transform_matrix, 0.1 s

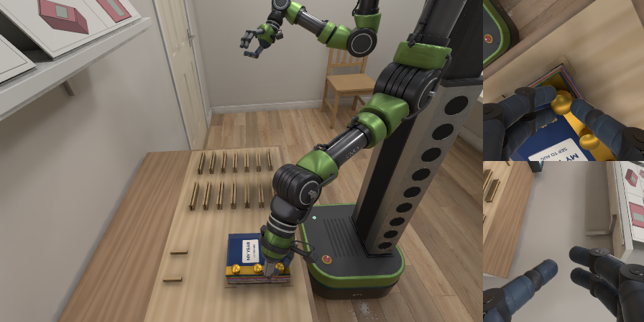R 501 -194 1215, 70 68 -21, 15 15 98, 11, tips 0 -14 145, 12 14 147, -12 14 147. L 453 490 879, -4 -6 -100, 63 77 -7, 13, tips 0 15 146, 12 -15 146, -12 -14 146. Base. Camera 505 800 1452, 4 -79 -62, -100 0 -7
right matrix: -0.697 0.152 0.700 0.501 0.717 0.147 0.682 -0.194 0.001 0.977 -0.212 1.215; gripper: 0.011; thumb: 0.000 -0.014 0.145; index: 0.012 0.014 0.147; middle: -0.012 0.014 0.147
left matrix: -0.775 0.631 -0.044 0.453 0.632 0.773 -0.056 0.490 -0.002 -0.071 -0.997 0.879; gripper: 0.013; thumb: 0.000 0.015 0.146; index: 0.012 -0.015 0.146; middle: -0.012 -0.014 0.146
base: 0.000 0.000 0.000

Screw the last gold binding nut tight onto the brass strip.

right middle: -0.012 0.013 0.147
left matrix: -0.780 0.622 -0.068 0.453 0.625 0.775 -0.090 0.490 -0.003 -0.112 -0.994 0.884; gripper: 0.016; thumb: 0.000 0.017 0.146; index: 0.012 -0.018 0.146; middle: -0.012 -0.016 0.146
